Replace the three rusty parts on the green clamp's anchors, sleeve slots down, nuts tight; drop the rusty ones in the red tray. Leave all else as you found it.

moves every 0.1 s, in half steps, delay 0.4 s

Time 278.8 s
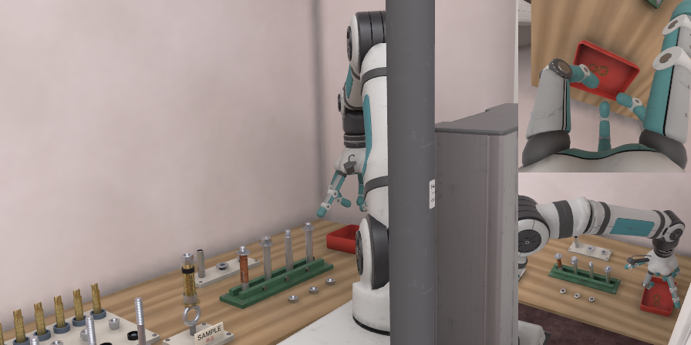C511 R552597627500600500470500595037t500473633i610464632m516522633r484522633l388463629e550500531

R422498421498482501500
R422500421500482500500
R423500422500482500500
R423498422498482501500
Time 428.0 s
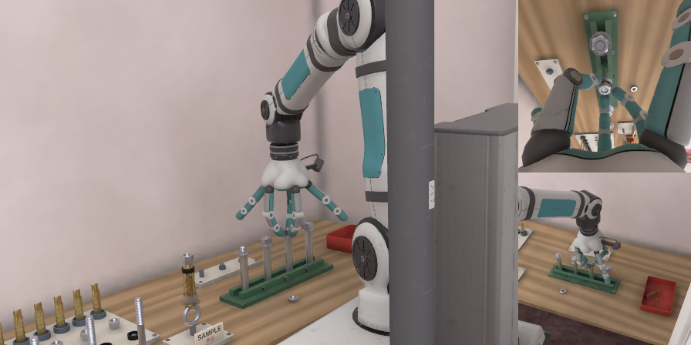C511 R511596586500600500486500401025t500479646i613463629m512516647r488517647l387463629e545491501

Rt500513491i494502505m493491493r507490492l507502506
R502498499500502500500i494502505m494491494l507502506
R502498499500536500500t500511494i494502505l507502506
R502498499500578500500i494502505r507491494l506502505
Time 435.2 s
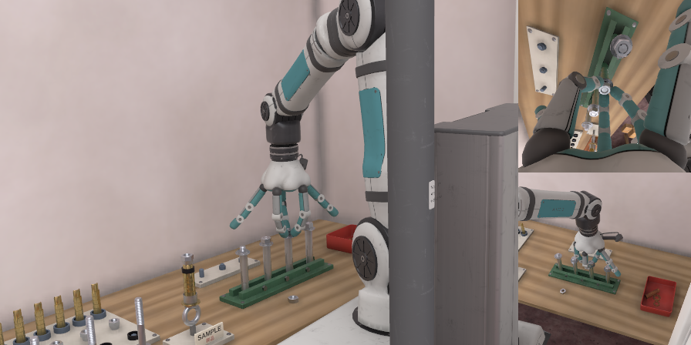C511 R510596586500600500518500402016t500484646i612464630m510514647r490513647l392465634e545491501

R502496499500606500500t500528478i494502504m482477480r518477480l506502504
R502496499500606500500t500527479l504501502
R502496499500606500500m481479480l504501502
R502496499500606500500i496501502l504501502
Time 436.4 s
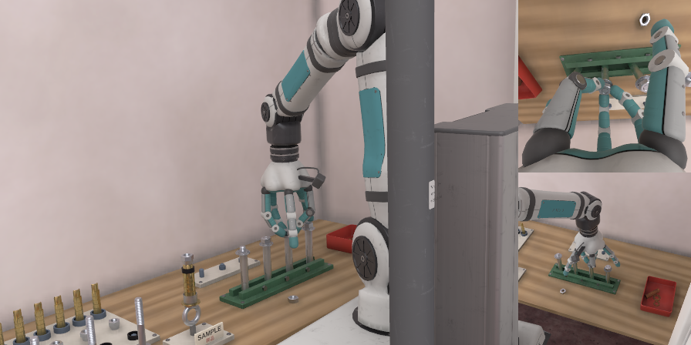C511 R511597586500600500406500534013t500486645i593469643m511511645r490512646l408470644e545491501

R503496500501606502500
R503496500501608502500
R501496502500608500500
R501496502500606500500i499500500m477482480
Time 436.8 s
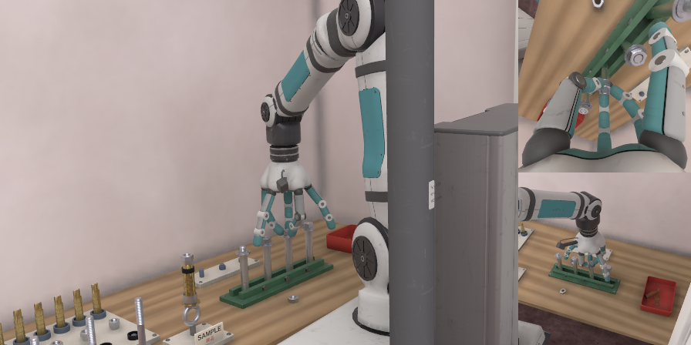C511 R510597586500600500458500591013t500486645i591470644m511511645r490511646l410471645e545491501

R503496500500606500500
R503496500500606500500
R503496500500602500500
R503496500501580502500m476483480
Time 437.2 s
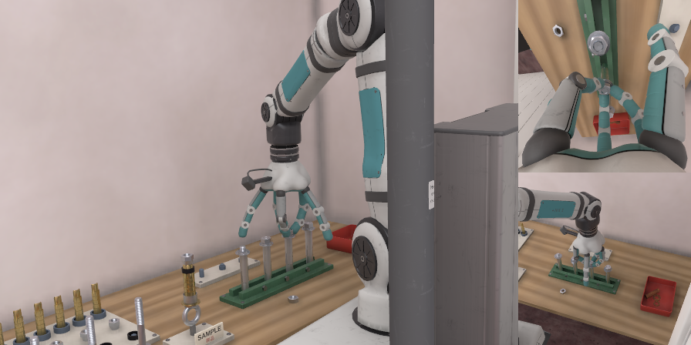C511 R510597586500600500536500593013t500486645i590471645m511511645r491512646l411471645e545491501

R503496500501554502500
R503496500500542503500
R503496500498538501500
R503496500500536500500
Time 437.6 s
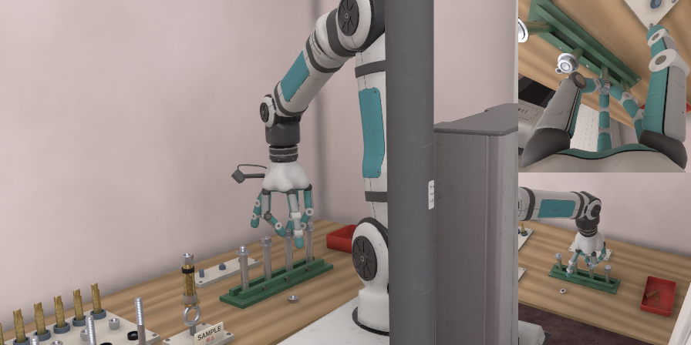C511 R510597586501600500591499541013t500486645i589471645m511511645r491512646l411471645e544491501

R503496500500536500500m475483479r519478479
R503496500501538502500
R503496500501538502500t501526480m473484479r517477479
R503496500501538502500
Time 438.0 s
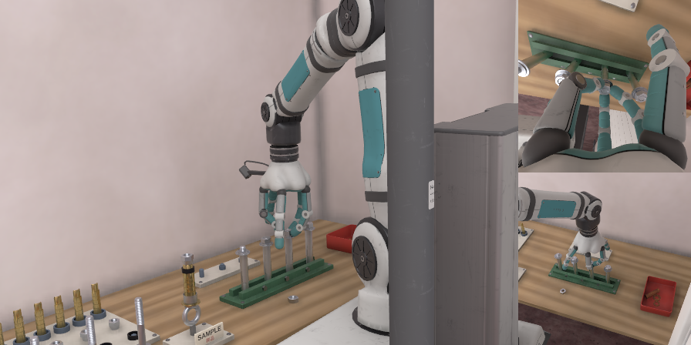C511 R510597586500600500600500506013t500486645i589471645m511511645r491512646l411471645e544491501

R503496500500538500500
R503496500500538500500
R503496500500538500500t501526480m472484478r516476479
R506496501500538500500t501526480m471484478r515475479
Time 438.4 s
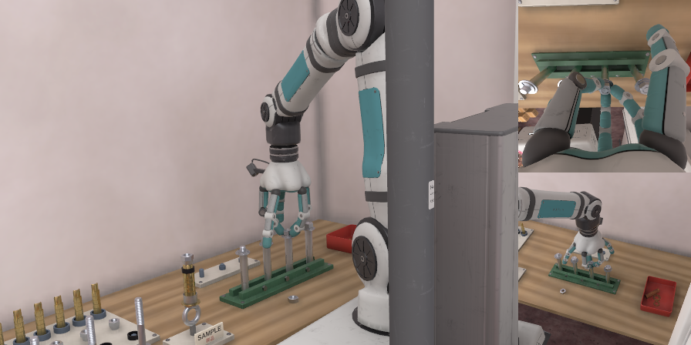C511 R510597586500600500598500479014t500486645i589471645m512511646r493513646l411471645e545491501

R505494504501538502500t501527479m482479480r511476481
R508494507503538500500t501527480m494475484r515480483
R512496506502538499500t500525480m500480489r516489487
R511504502499538498500t500520484m501483491r514495492
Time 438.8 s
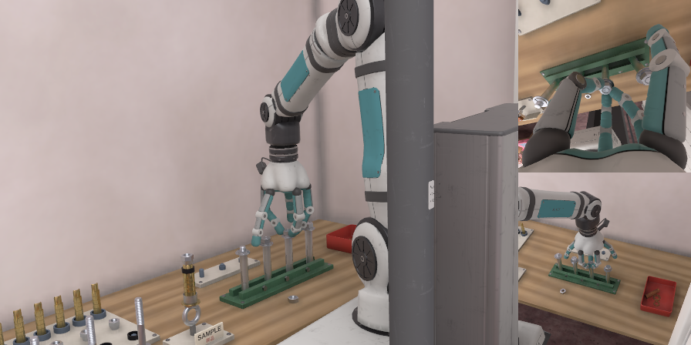C511 R510597586500600500590500456013t500486645i589471645m509513645r495514645l411471645e544491501

R508506497497536500500r515494491
R506506495497522500500t500489506i524492484m509506508r501514509l477492484
R508506494499508498500m508504508r502512509
Ri519494486
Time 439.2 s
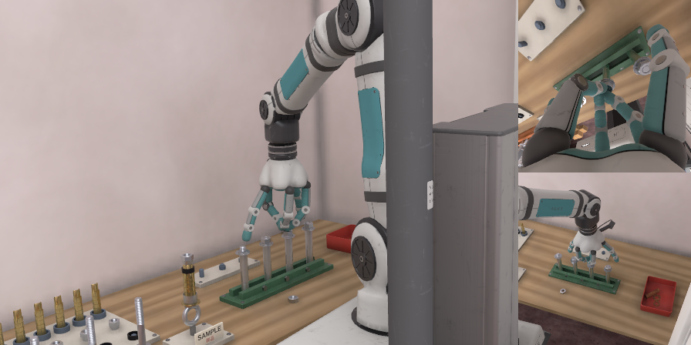C511 R510596587500600501572501430000t500493641i589471645m498505639r492497638l411471645e545491500

Rm503502505r504508505
R501500502500500500500m502502504r505507504
R501500502m502501504r505506504
Rm500499504r506503505
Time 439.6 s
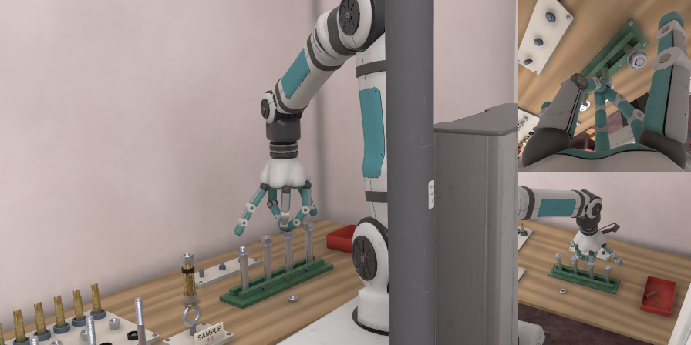C511 R510595587500600501558501419002t500487645i606465635m502505642r491499641l395466636e545490500

Rm499497504r506502504
Rt500510496i499500501m496493499r509498499l501501501
Rt500523487i497501503m490486486r515491486l505502504
Rt500531478i495502505m487481479r519484479l506502505
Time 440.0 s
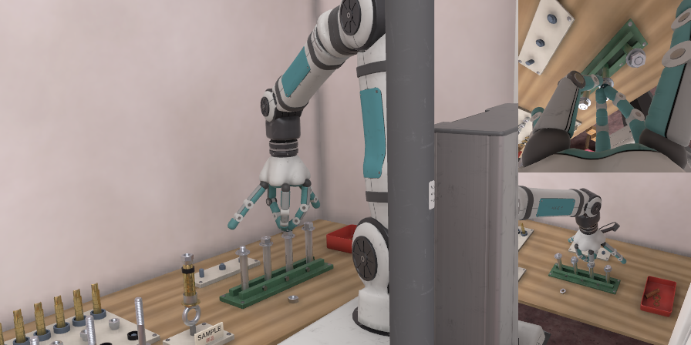C511 R510594587499600501557501418005t500482647i612463629m503506645r492501645l388463630e545491500

R502518499497488500500t500521484i496502503m490486484r515489484l504501503
R505526496497472500500t500504495i500501500m499498493r506501493l499500499
R504530495497466500500t500487503i504499497m510513500r495517501l495499496
R502526496499468498500t500482505i505498496m513517503r493522503l494498496
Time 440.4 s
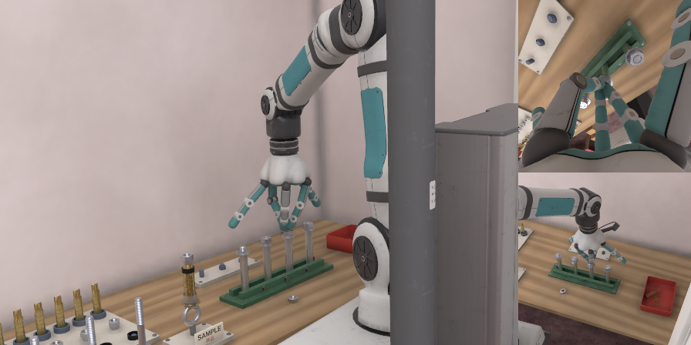C511 R510593587500600501557501418000t500489644i612463630m502502647r492497647l389464631e545490499

R502522496499476498500m514518506r491524506
R505516496497486500500m515520509r490526509
Rm516520510r491526510
Rm516521510r490524510
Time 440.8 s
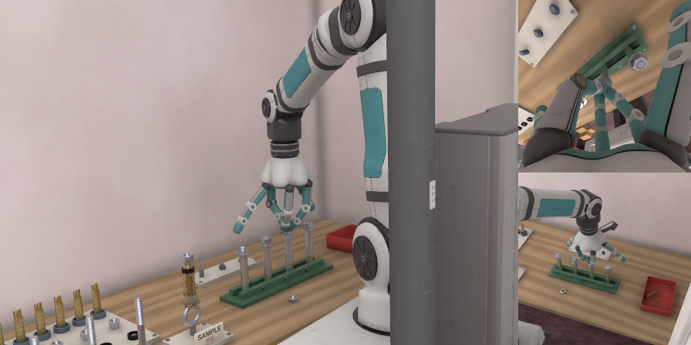C511 R510595587499600501569501428000t500491641i610465632m502504641r491498641l391465632e545491500

Rm516521510r491524510
R506518495499498498500t500501500m507510505r491525511
Rm497495499r491527512
Rm493491497r490529512
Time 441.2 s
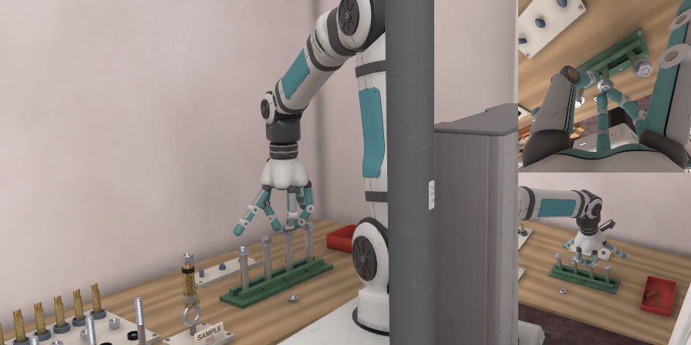C511 R510595587499600500576501435020t500475646i613463629m508511640r488510640l388464630e545491501

R506512495m494492497r490531513
R506500495r491527510
R501478492500486500500r502493498
R500476480500464500500m499499500r506482495
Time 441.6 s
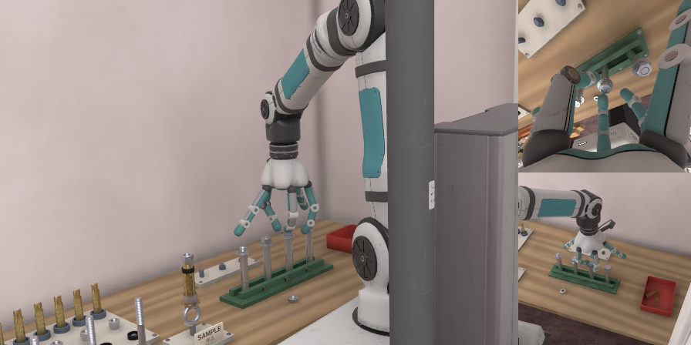C511 R510595587500600500576500436034t500475646i613463629m520528649r488511640l388464630e544491501

R500482470500438500500r506482495
R501490467501412502500
R501496467501398502500
R502498466500394500500
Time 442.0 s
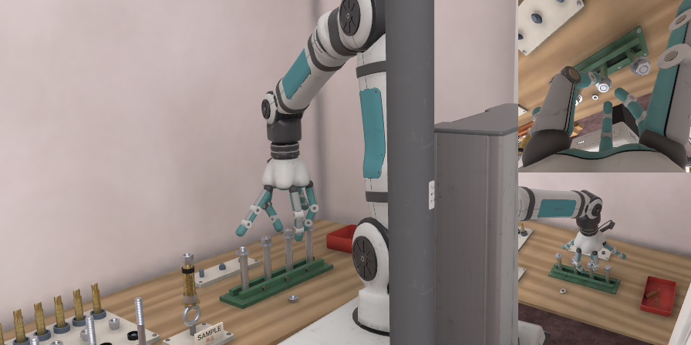C511 R511595586500600499579499439045t500476646i613463629m515520647r480538652l388464630e545491500

R501498467500394500500
R501498467498394501500
R501500467497394500500
R502500469500394500500
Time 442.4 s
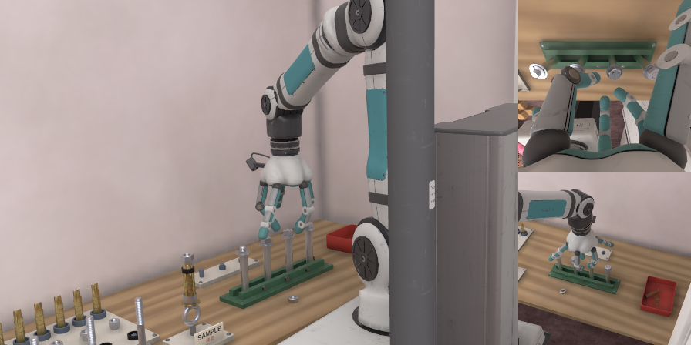C511 R511592579500600500600500494033t500476646i613463629m514520647r486520647l388464630e548490493

R501500467500394500500
R501498467500394500500
R501500467498394501500
R502500469498394501500
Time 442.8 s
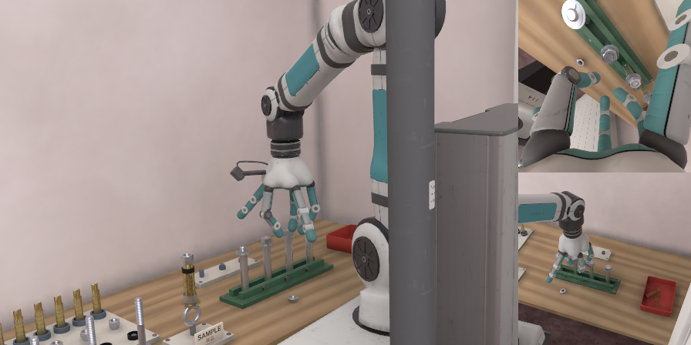C511 R511592572500600500574500567033t500476646i613463629m514520647r486520647l388464630e550490487

R501500467500394500500
R501500467500394500500
R502516472500416500500
R501542477500452500500
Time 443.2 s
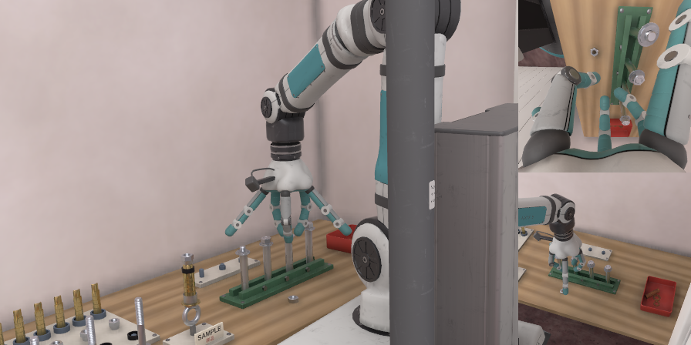C511 R511592565500600500504500600033t500476646i613463629m514520647r486520647l388464630e553490481

R501566487500480500500
R501584494
R502580499
R500564500
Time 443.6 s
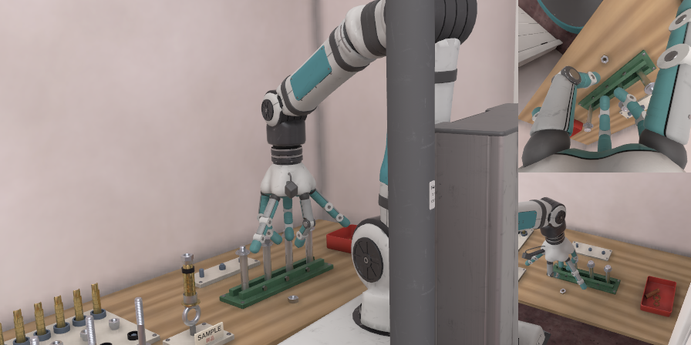C511 R511594558500600500436500576033t500476646i613463629m514520647r486520647l388464630e557491476

R501542502
R503524500500500500500
R503512500
R502506499
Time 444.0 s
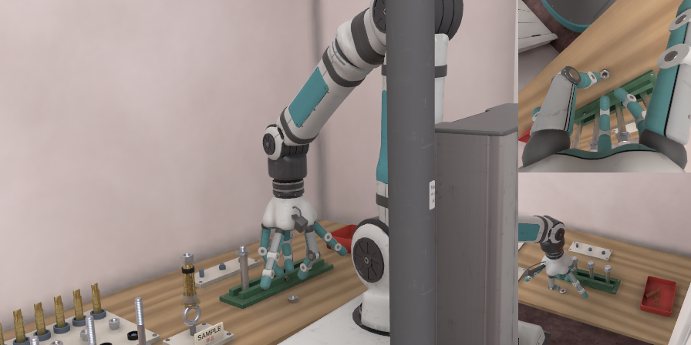C511 R511610556500600500429500570033t500476646i613463629m514520647r486520647l388464630e553490483

R500504500
hold
hold
hold
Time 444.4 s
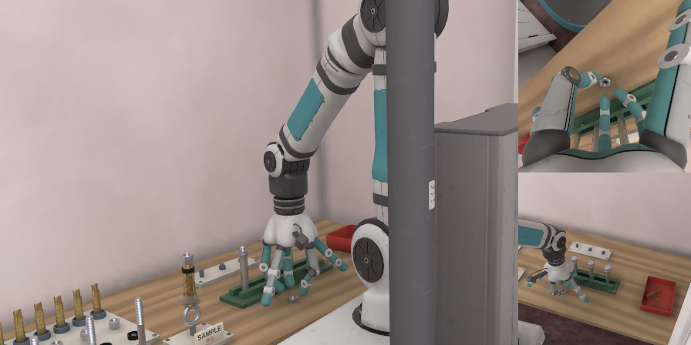C511 R511616556500600500429500570033t500476646i613463629m514520647r486520647l388464630e550490487

R501508502
R500516500
R502518499
R502514499
R501508502
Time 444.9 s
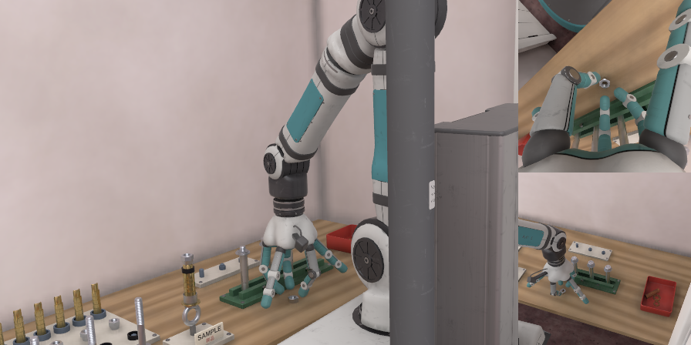C511 R511617556500600500429500570033t500476646i613463629m514520647r486520647l388464630e550490488

R501504502
hold
hold
Rt500501500m499498500r501498500
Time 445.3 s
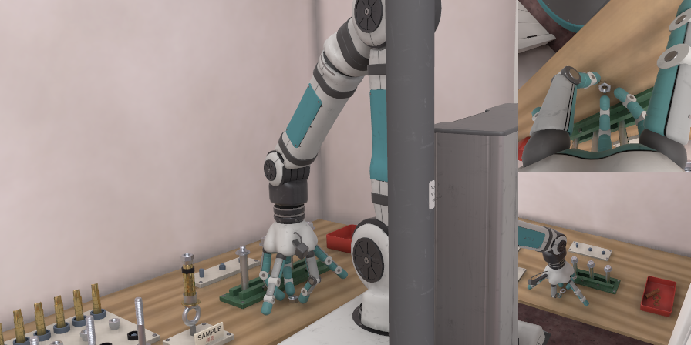C511 R511620556500600500429500570033t500476646i613463629m514520647r486520647l388464630e549490490

R500500500t500505500m497495500r503495500
Rt500508500m495493500r505493500
Rt500510500m494491500r506491500
Rt500505500m496495500r503495500
Rt500501500r501499499
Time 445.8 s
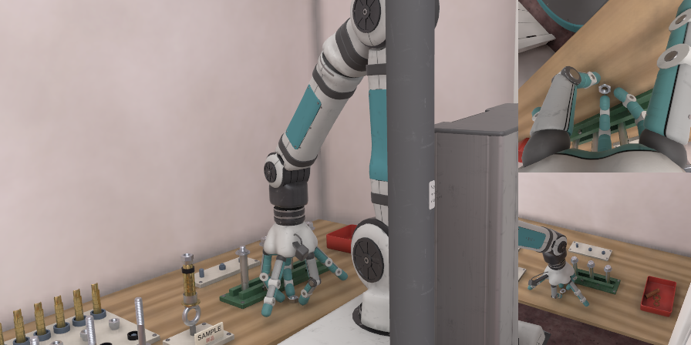C511 R511621556500600500429500570031t500476646i613463629m514519647r486519647l388464630e548490491

Rt500505496i499500501m497496496r503496496
Rt500510494i496501504m494493494r506492494l503501502
Rt500514492i493502506m493491493r508490493l506502505
Rt500509495i493503506m496494496r505493496l508503507
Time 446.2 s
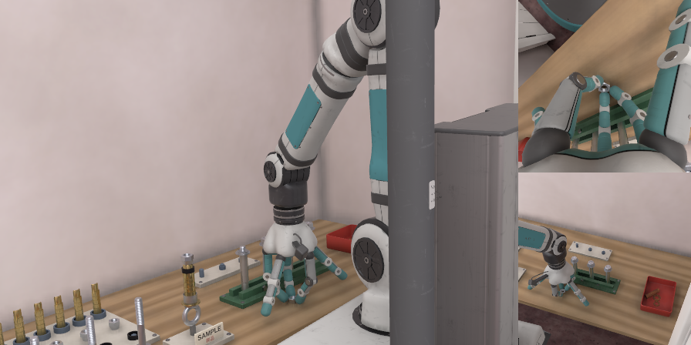C511 R510621556500600500429500570017t500483648i613463629m510513648r490513648l388464630e548490491

Ri494502505l506502504
Rt500508496i494502505l503501502
Ri494502505l502501501
R501498502i494502504l506502503
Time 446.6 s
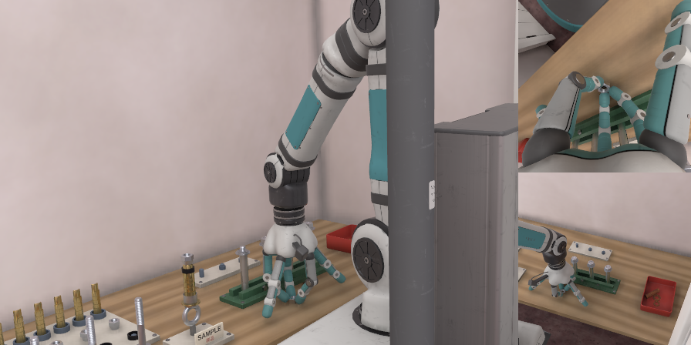C511 R510621556500600500429500570015t500484646i608465633m509512646r490513646l395466636e548490491

R501486502i497501502l506502504
R502470499m496495497l506502504
R502446499i497501501l506502503
R503424500l503501501
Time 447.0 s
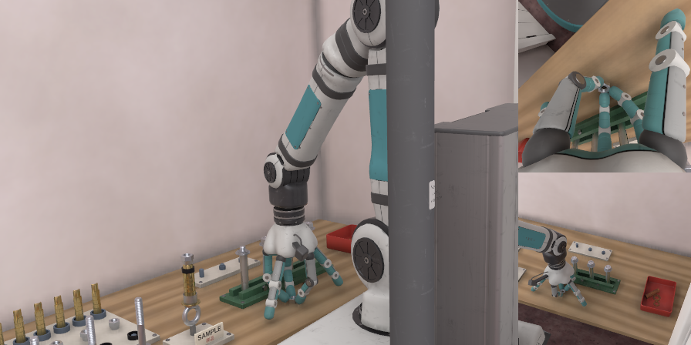C511 R510621556500600500429500570015t500484646i603467638m509512646r490513646l399467639e548490491

R503410500t500509495i497501502m496494496l502500501
R500406503498500501500t500510494i495502503m495493496r506491495l503501501
R494418505498496501500t500512493i495502503m494492495r507490494
R487438509500484500500i497501501l502501501
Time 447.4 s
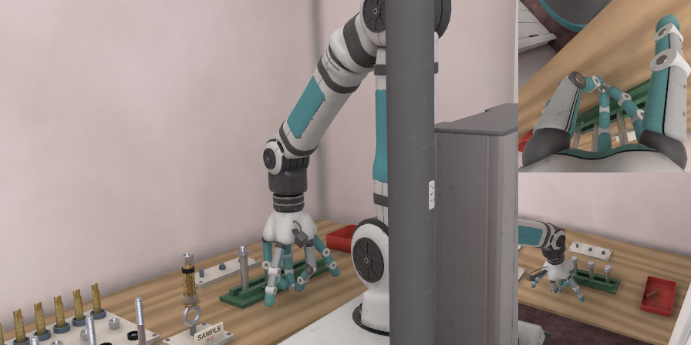C511 R511613556500600500429500570015t500484646i597468641m509512646r490513646l408470644e551490486

R482464509500448500500i498500500l501500500
R479484505500414500500i498500500
R476496505500398500500t500510494i497501501
R476498508500394500500t500511494i498501501
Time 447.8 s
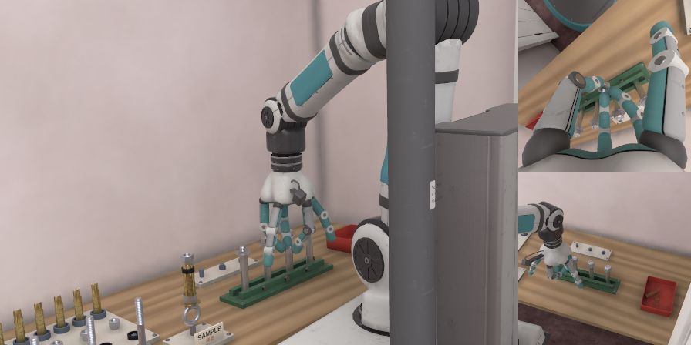C511 R510594556499600500427500569015t500485646i592470644m509512646r490513647l411471645e557491476

R474500509500394500500
R474500509500394500500
R474500509500394500500
R474500509501394502500
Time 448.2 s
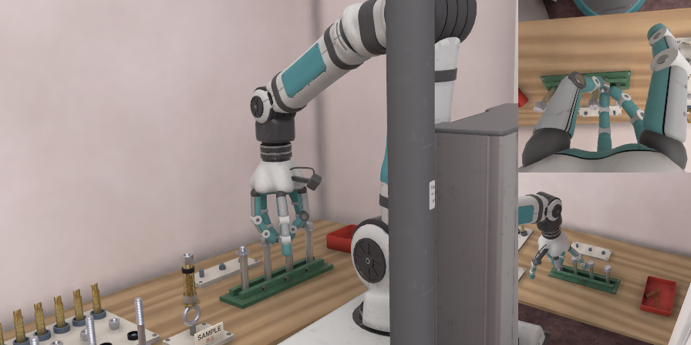C511 R505591558500600500401500512015t500484646i590471645m509512646r490513647l412471645e557491478

R474500509501394502500
R474498509500394500500
R474498509500392500500
R474500509500394503500
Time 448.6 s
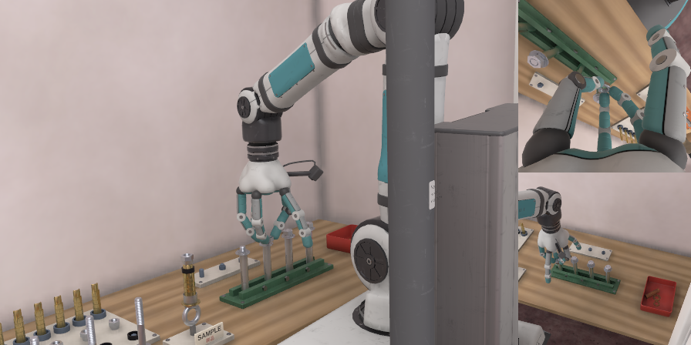C511 R499591559500600500422500437015t500485646i589471645m509512646r490513647l411471645e554490482

R476500508500396503500
R476500508501404502500
R480500507500436500500
R486502505500470500500
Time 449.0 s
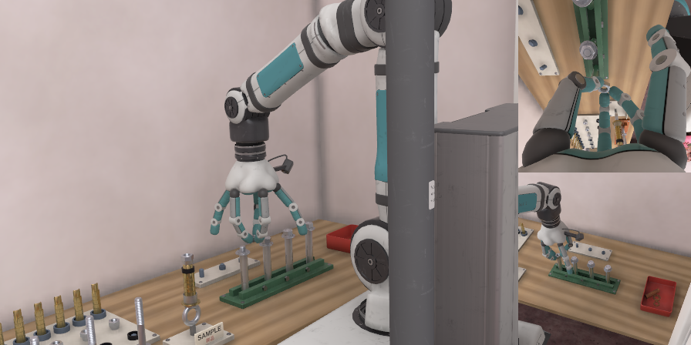C511 R494591561500600500481500402015t500485646i589471645m509512646r490513647l411471645e551490487

R492502503
R498502501t500507496m496495497r505492495
hold
R503500500500500500500
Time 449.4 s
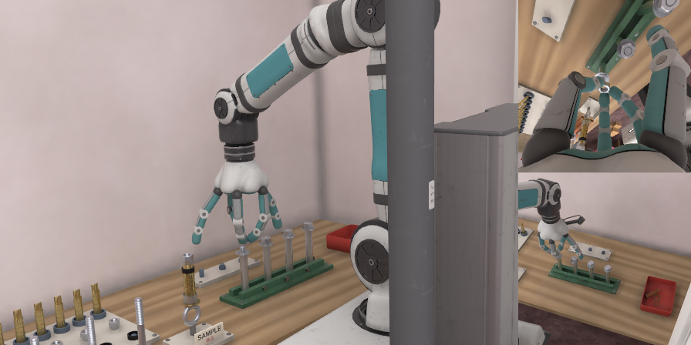C511 R488591563500600499547499412015t500485646i589471645m509512646r490513647l411471645e548490490

R503500500
hold
hold
R502504499
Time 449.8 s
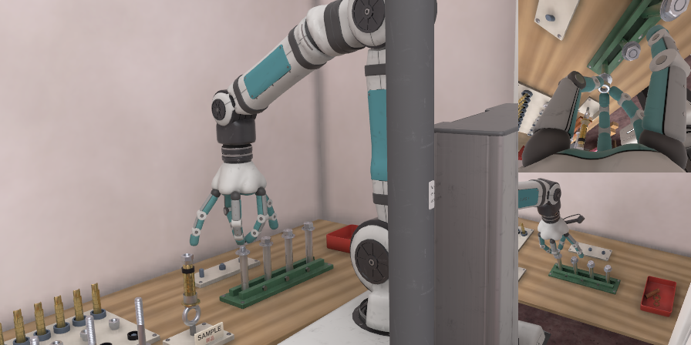C511 R487592563500600500548500412015t500484646i589471645m509512646r490513647l411471645e548490491

R502510499
R502510499
R501508502500506500500
R501506502500544500500
R501504502500584500500t499509496m495492495r507491494
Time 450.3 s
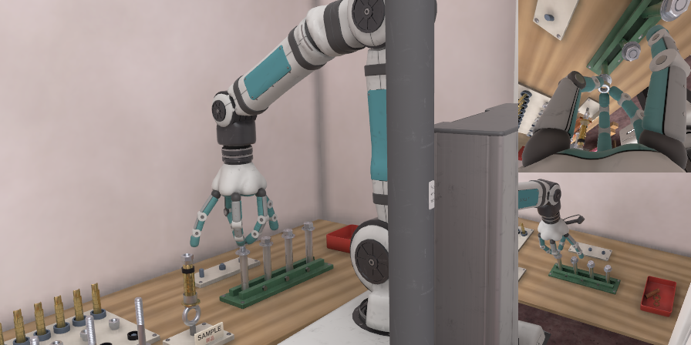C511 R487593563500600500548500413015t500484646i589471645m509512646r490513646l411471645e547490491

R501502502500604500500t499510495m494491494r508489493
R501502502500608500500t499510495
R503504500500608500500t499510495m493491494r507488493
R503502500500608500500t499510495
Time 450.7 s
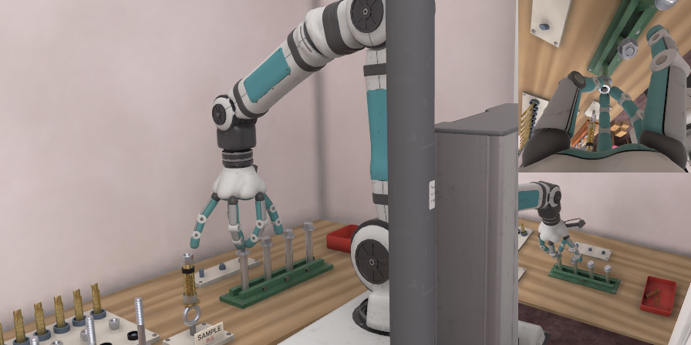C511 R487594563500600500537500407015t500485645i589471645m509513647r490513647l411471645e547490492

R501502502499610498500
R501504502499610498500
R503504500500608500500
R503502500500608500500
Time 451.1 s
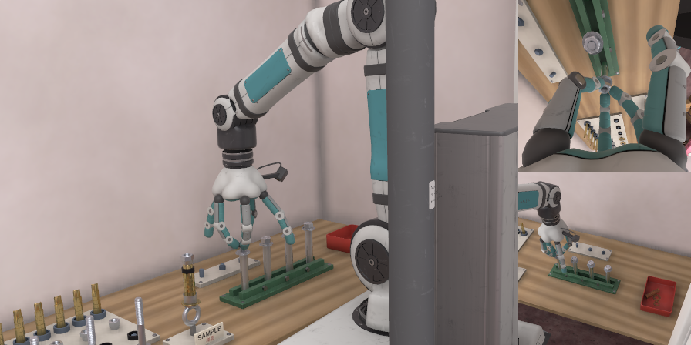C511 R487594563500600500461500408015t500485645i589471645m510512646r491514646l411471645e547490492

R503502500498608501500
R503504500498608501500
R503504500500608500500t499510495m492492494
R503502500499608498500
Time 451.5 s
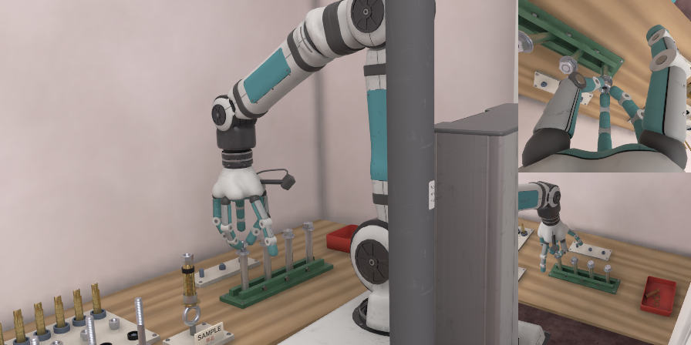C511 R487594563500600500403500474015t500485645i589471645m510512646r491513646l411471645e547490492

R503502500498610501500
R503504500498610501500
R503502500500608500500
R503502500499608498500
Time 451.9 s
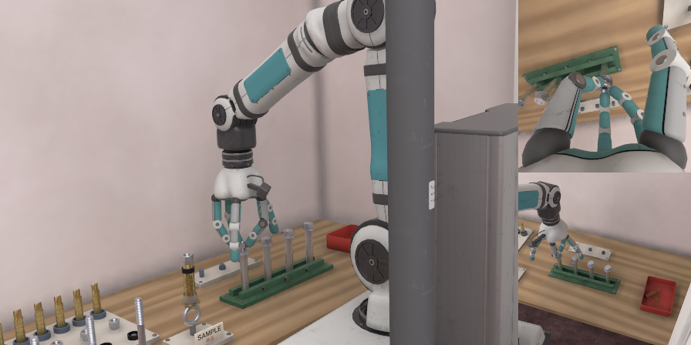C511 R487594563500600500414500551015t500485645i589471645m510512646r491513646l411471645e547490492

R503504500500608500500
R503504500500610500500
R503502500500610500500
R503502500500608500500
